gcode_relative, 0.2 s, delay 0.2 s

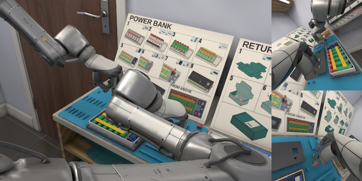R 656 -148 34, 12 6 -99, 77 -64 5, 5, tips 17 35 123, 19 66 124, 7 47 80, -11 43 71. L 639 65 82, 8 -24 -97, -30 92 -25, 0, tips 22 -47 87, 19 -50 134, 6 -47 80, -11 -43 72. Base. Camera 65 -489 604, 66 53 -53, 63 -78 0

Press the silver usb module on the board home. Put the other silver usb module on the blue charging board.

G4 P0
